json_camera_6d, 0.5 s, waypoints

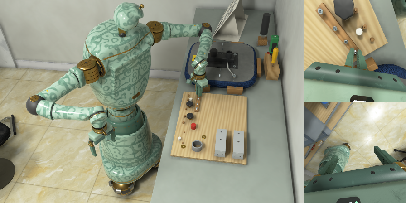R -232 216 1682, 5 75 66, -68 51 -52, 110. L 272 -47 2043, 7 75 65, -49 -55 68, 10. Base. Camera 1367, -6 -75 -66
{"right": {"position": [-0.232, 0.216, 1.682], "rotation": [0.727, 0.427, -0.538, -0.685, 0.512, -0.518], "gripper": 0.110}, "left": {"position": [0.272, -0.047, 2.043], "rotation": [-0.871, 0.363, -0.332, -0.488, -0.547, 0.681], "gripper": 0.010}, "base": [0.000, 0.000, 0.000]}

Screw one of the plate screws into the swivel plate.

{"right": {"position": [-0.232, 0.216, 1.682], "rotation": [0.727, 0.427, -0.538, -0.685, 0.512, -0.518], "gripper": 0.110}, "left": {"position": [0.274, -0.067, 2.032], "rotation": [-0.871, 0.364, -0.331, -0.488, -0.546, 0.681], "gripper": 0.007}, "base": [0.000, 0.000, 0.000]}
